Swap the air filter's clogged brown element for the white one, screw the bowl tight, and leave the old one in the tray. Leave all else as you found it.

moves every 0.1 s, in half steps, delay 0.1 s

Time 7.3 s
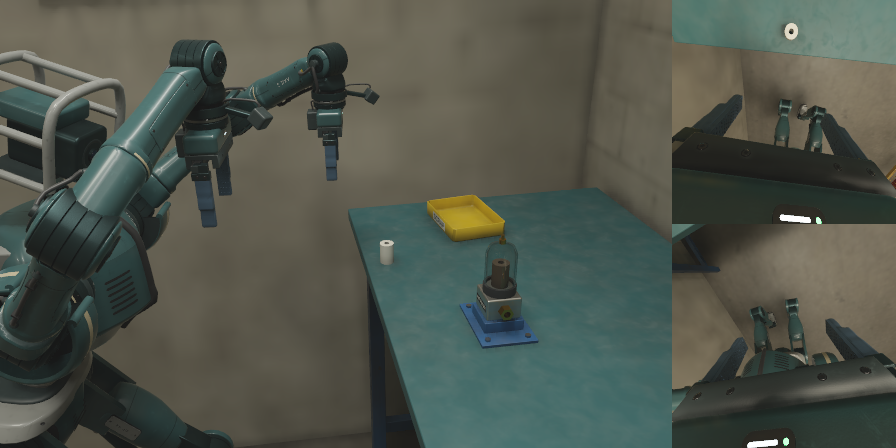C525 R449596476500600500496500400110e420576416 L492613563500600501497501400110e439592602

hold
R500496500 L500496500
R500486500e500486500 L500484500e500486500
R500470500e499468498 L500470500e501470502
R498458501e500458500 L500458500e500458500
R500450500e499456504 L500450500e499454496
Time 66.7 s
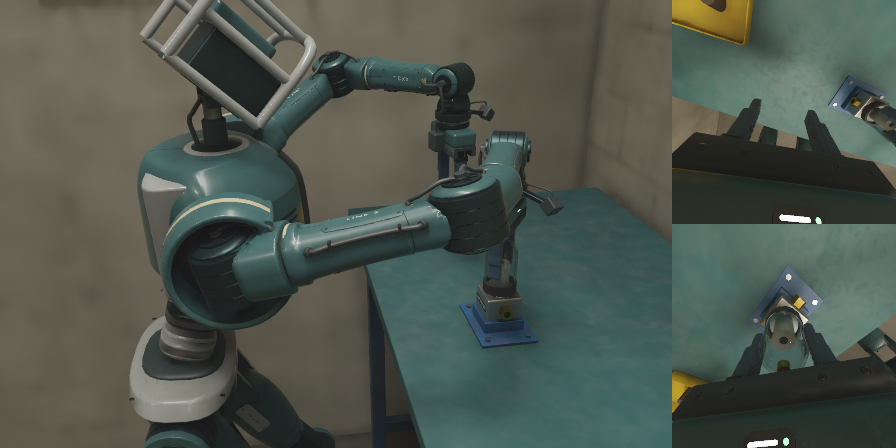C525 R564641499500600500440500420054e534581429 L551624555500600500527500404062e496574605

R500500500500606500500
R500500500500608500500
R500500500500606500500e494480504
R500500500500606500500
R500500500501606498500
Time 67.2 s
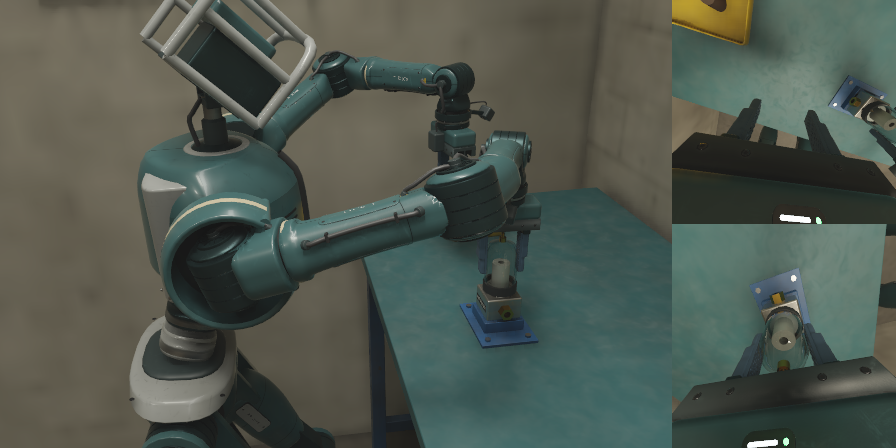C525 R564641499500600499400500507054e533577431 L551624555500600500527500404062e496574605

R498500499501608498500
R498500499501608498500
R498500499501606498500
R498500499501606498500e491476505
R498500499501606498500
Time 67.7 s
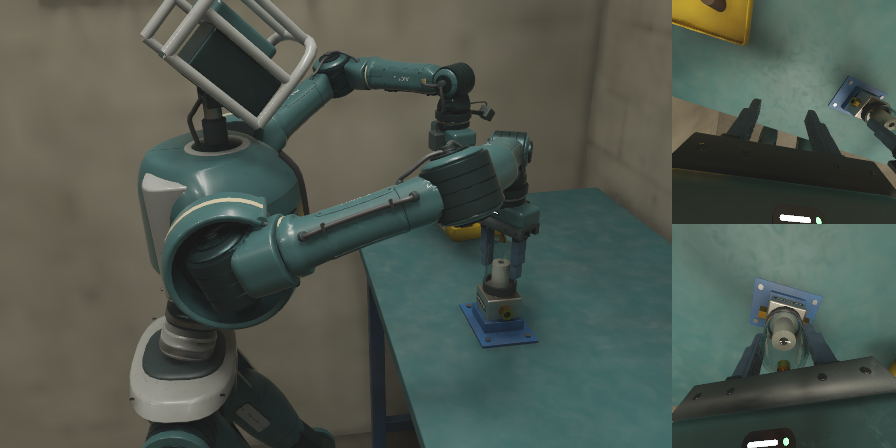C525 R564641499499600500453500588054e532573432 L551624555500600500527500404062e496574605

R497500501501608498500
R497500501501606498500
R497500501501608498500
R497500501501608498500e488474512
R497500501501606498500
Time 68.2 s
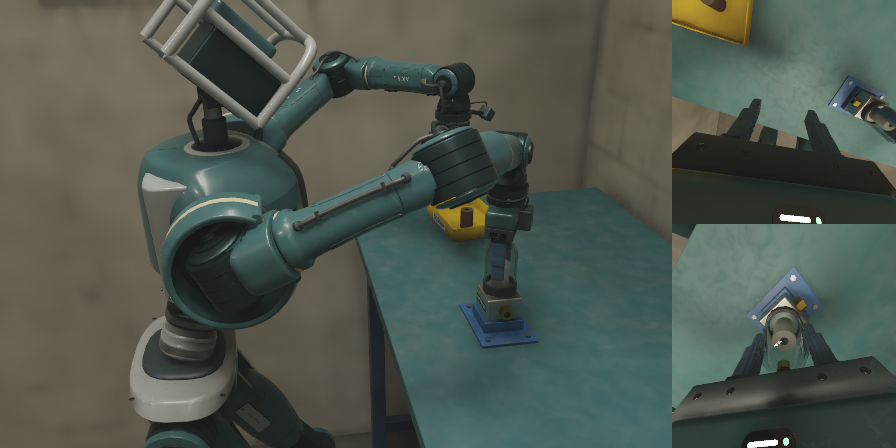C525 R564641499499600500549500587054e530568434 L551624555500600500527500404062e496574605

R497500501501606498500
R497500501501608498500
R499500502501606498500
R499500502500584500500
R499500502500540500500
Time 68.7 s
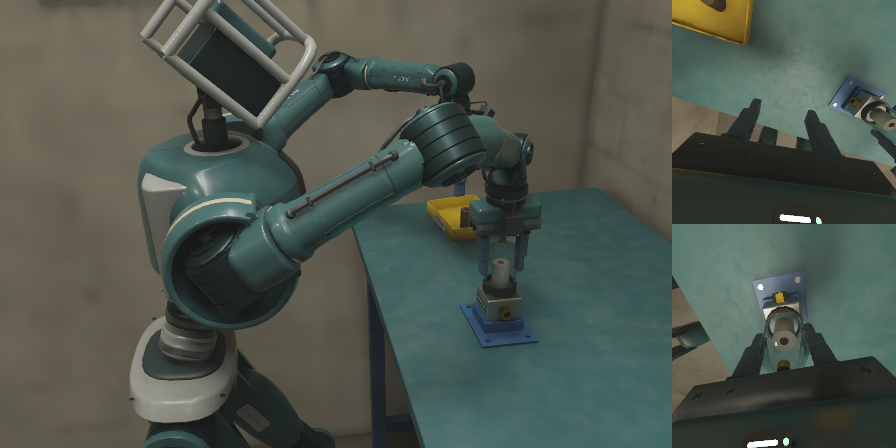C525 R564641499500600500600500505054e527561437 L551624555500600500527500404062e496574605

hold
hold
R499500502498500499514
R499500502498500499512
hold
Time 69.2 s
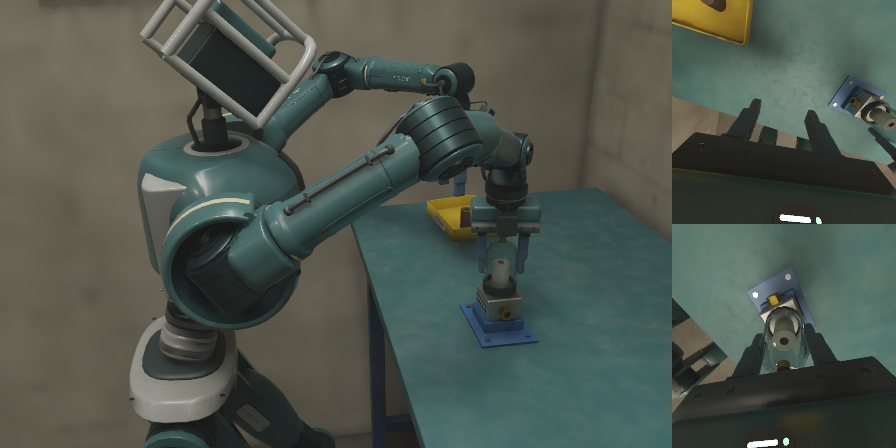C525 R564641499500600500599500487054e526560438 L551624555500600500527500404062e496574605

hold
R501500498500492500500
R501500498500456500500
R500500500500416500500
R500500500500398500500
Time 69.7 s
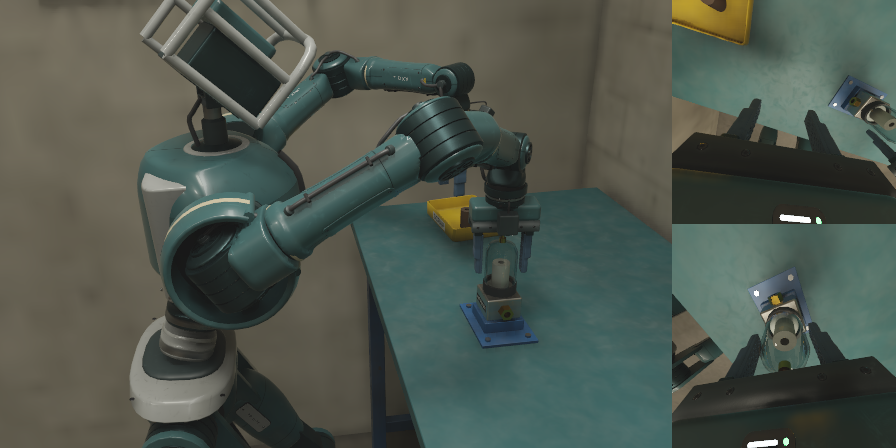C525 R564641499500600500600500494066e527561438 L551624555500600500527500404062e496574605

R501500498500394500500
R501500498500392500500e508518486
R500500500500394500500
R500500500500394500500
R500502500500394500500
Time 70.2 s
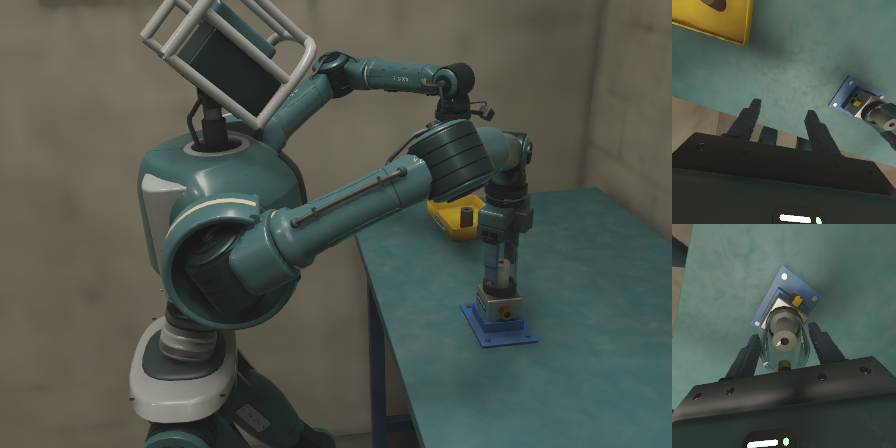C525 R564641499500600500554500584066e530567434 L551624555500600500527500404062e496574605

R502500501500394500500
R500500500500394500500
R500500500500392500500
R500502500500392500500e504512495
R500500500500394500500
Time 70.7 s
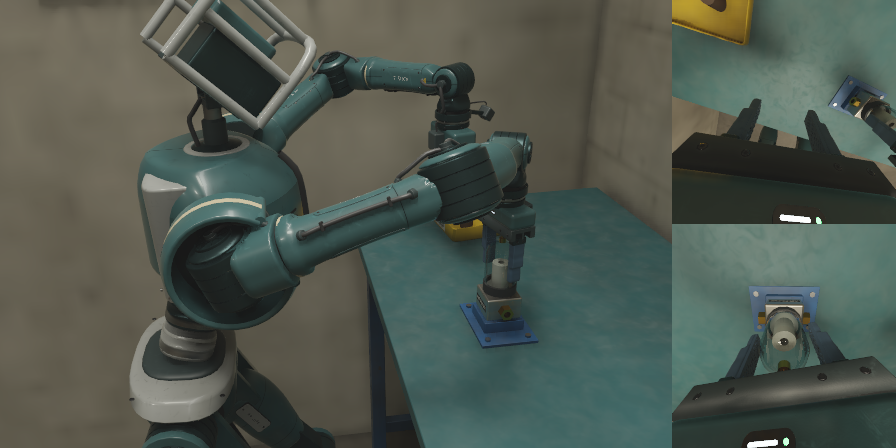C525 R564641499500600500457500590066e532573431 L551624555500600500527500404062e496574605

R500500500500394500500
R501500498500394500500
R501502498500394500500
R500500500500394500500
R500500500500392500500
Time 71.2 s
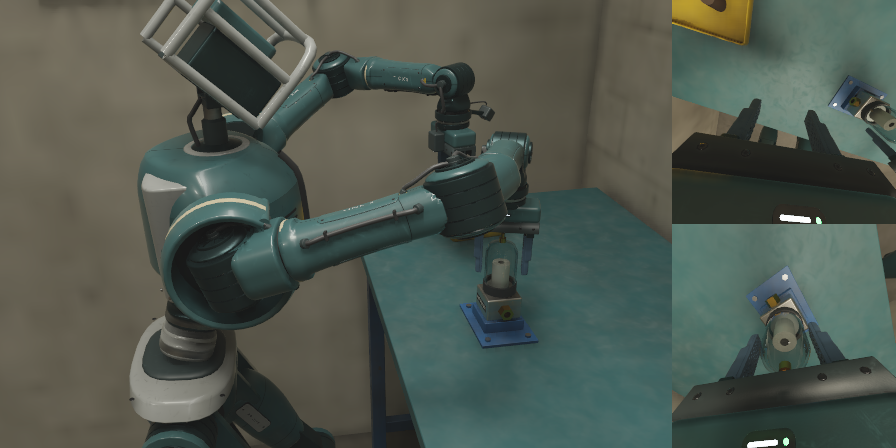C525 R564641498500600500401500513066e533577430 L551624555500600500527500404062e496574605

R500500500500392500500e503508499
R500502500500394500500
R500500500498392499500
R500500500498402499500
R500500500500438500500
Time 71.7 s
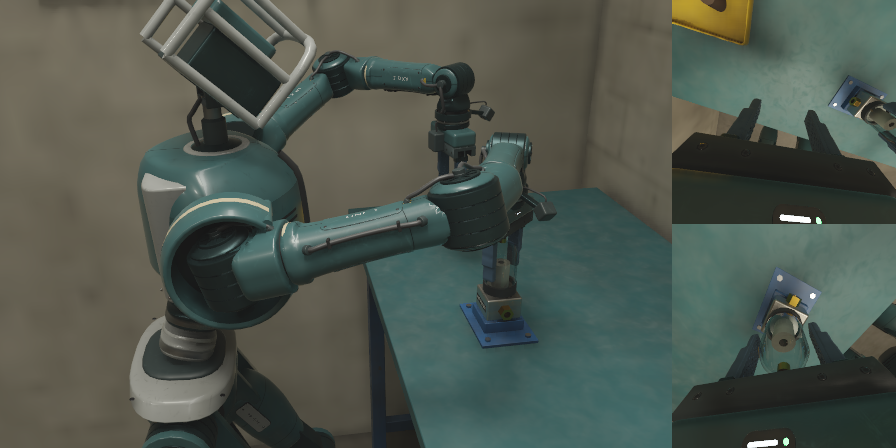C525 R564641498500600500437500423066e534581429 L551624555500600500527500404062e496574605

hold
hold
hold
R502500501500500500460
R502500501500500500460
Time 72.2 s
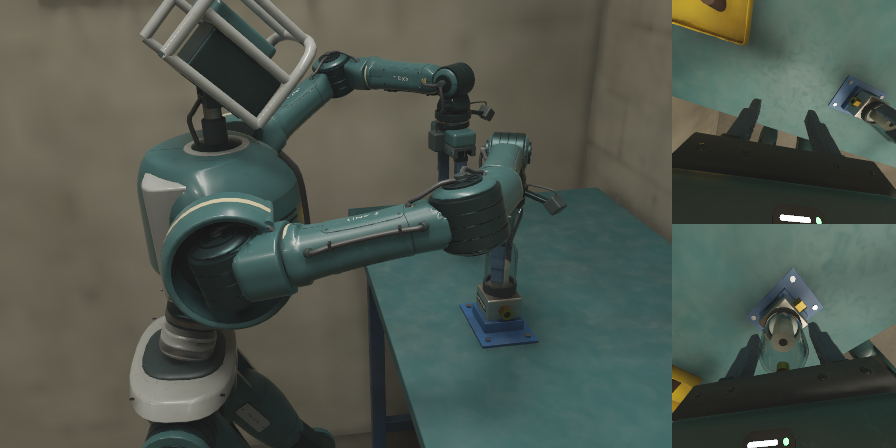C525 R564641498500600500460500408066e535582429 L551624555500600500527500404062e496574605

R500500500500500500460
R498500499500500500460
R498500499500500500490
R498500499500500500490
R498500499500524500490
R498500499500566500500
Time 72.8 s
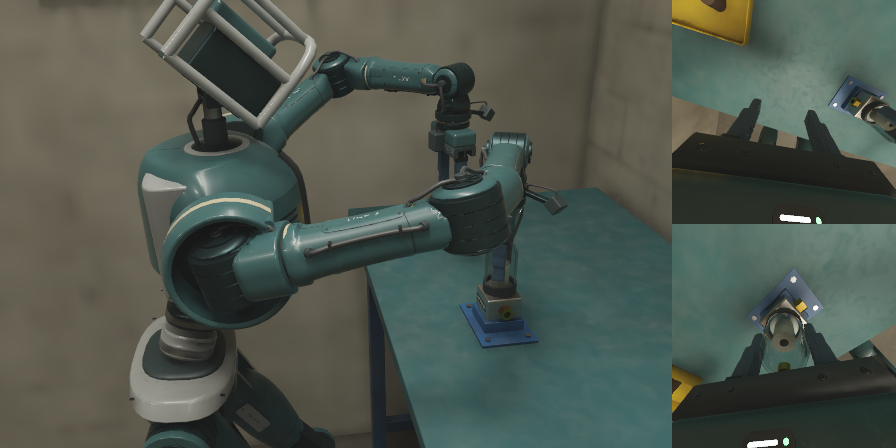C525 R564641499500600500458500409055e535582429 L551624555500600500527500404062e496574605

R498500499500598500500
R498500499500606500500e496482505
R500500500500606500500
R500500500502606501500
R499500502503608499500
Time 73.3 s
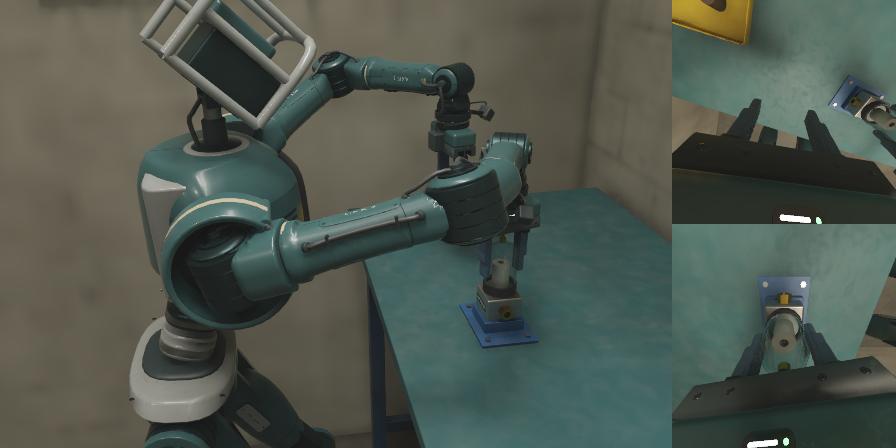C525 R564641498500600499403500477055e534579430 L551624555500600500527500404062e496574605

R501500503501608498500
R502500501501606498500e494480504
R502500501501606498500
R504500502501608498500
R504500502501606498500
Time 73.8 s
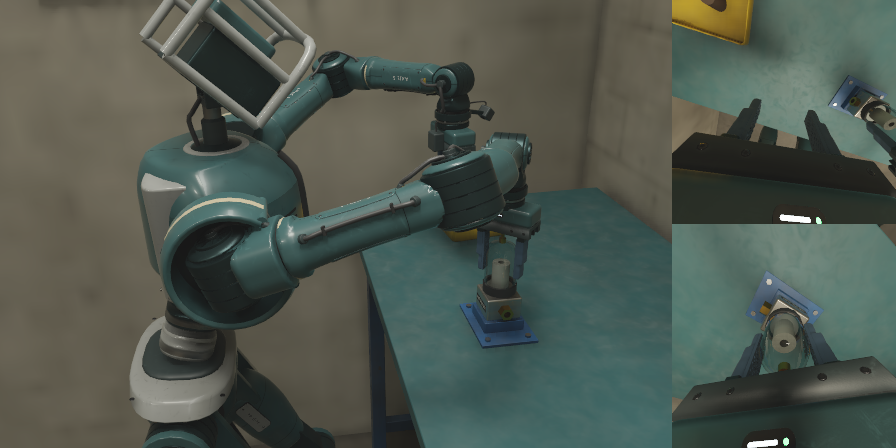C525 R564642498499600500429500570055e533575431 L551624555500600500527500404062e496574605

R504500500501608498500
R504500500501606498500e491476507
R504500500501608498500
R504500500501606498500
R505500498501608498500
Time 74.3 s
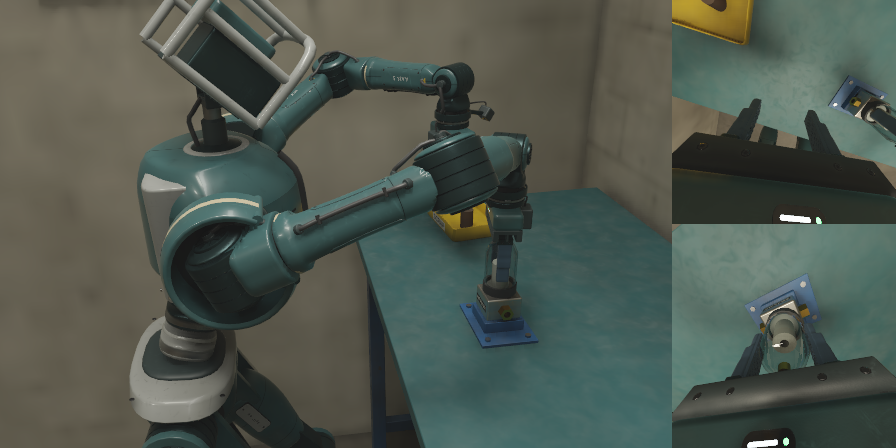C525 R564642499499600500521500598055e531570433 L551624555500600500527500404062e496574605

R505500498501606498500
R503500497499608497500
R503500497499608497500
R503500497498606499500e485472515
R502500494498606499500
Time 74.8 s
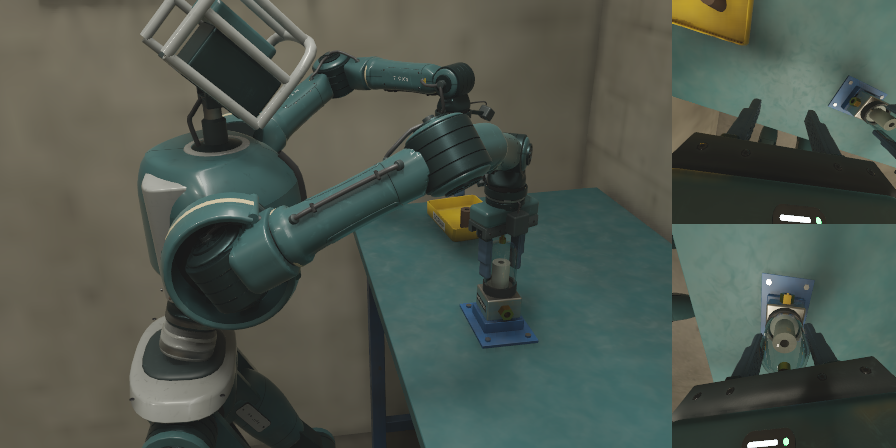C525 R564642499499600501594500535055e529565436 L551624555500600500527500404062e496574605

R502500494498584499500
R502500494498542499500
hold
R500500496
L500500500
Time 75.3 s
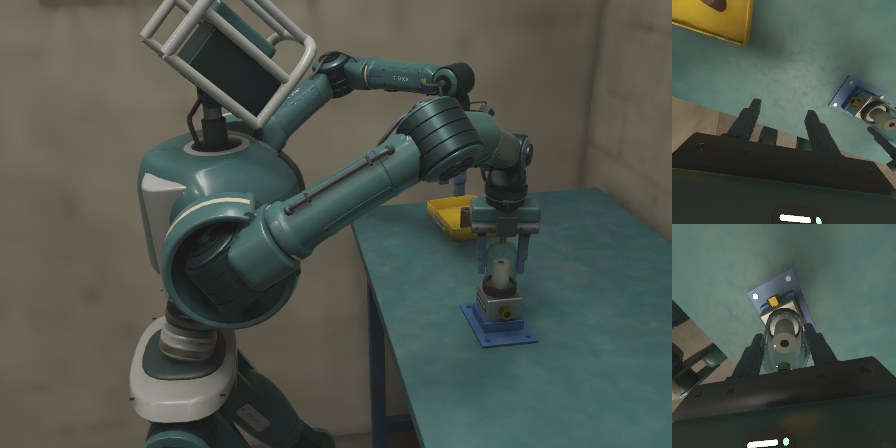C525 R564642499500600501599500487055e527561439 L551624555500600500527500404062e496574605

R500500496498500499514
R500500496498500499511
hold
R501500498500498500500
R500500500500474500500
R500500500500432500500
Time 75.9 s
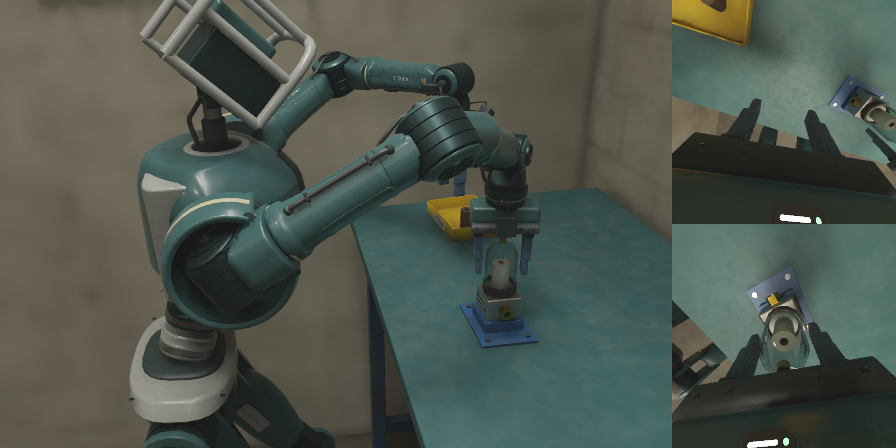C525 R564642498500600500599500487066e526561438 L551624555500600500527500404062e496574605

R500500500500404500500
R500500500500396500500
R500500500500394500500
R502500501500394500500
R503500499498394499500
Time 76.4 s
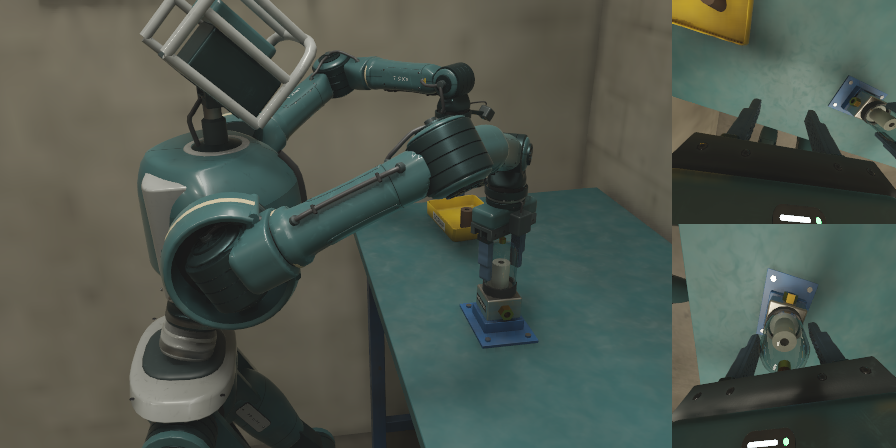C525 R564642499500600500576500565066e529566435 L551624555500600500527500404062e496574605

R500502500499394497500
R500500500500394500500
R500500500500392500500e505514493
R500500500500394500500
R500500500500394500500
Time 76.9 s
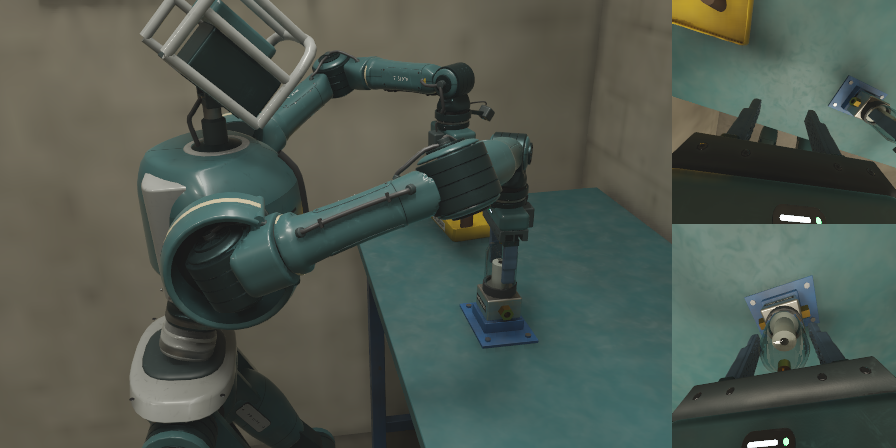C525 R564642499500600500486500599066e532571432 L551624555500600500527500404062e496574605

R500500500500394500500
R500500500500394500500
R500500500500392500500
R500502500500392500500
R500500500498394499500e503510499
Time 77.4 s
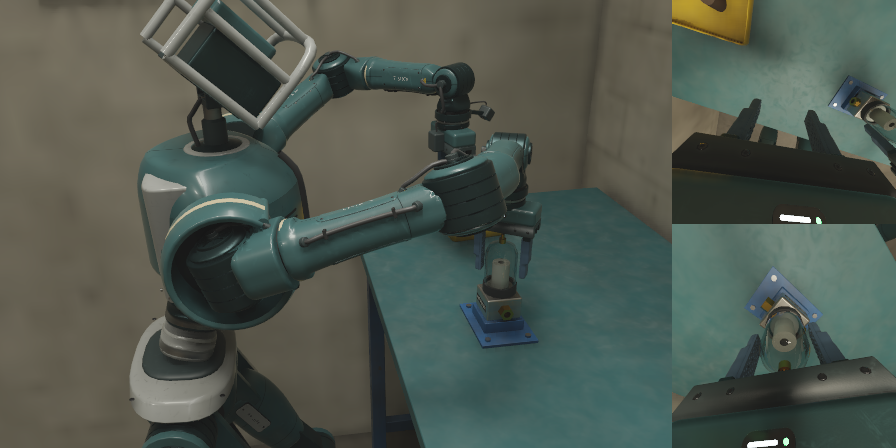C525 R564642499500600500409500542066e533577430 L551624555500600500527500404062e496574605

R499500502498394499500
R499500502500394500500
R500500500499392502500
R500500500500392500500
R500500500500394500500
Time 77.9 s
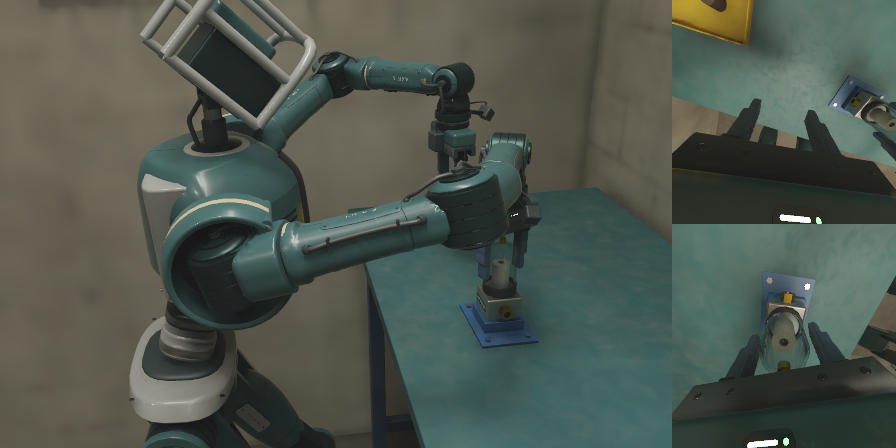C525 R564642499500600500416500446066e534580430 L551624555500600500527500404062e496574605

R500500500500418500500e502504501
R500500500500460500500
R500500500
R500500500500500500500
hold
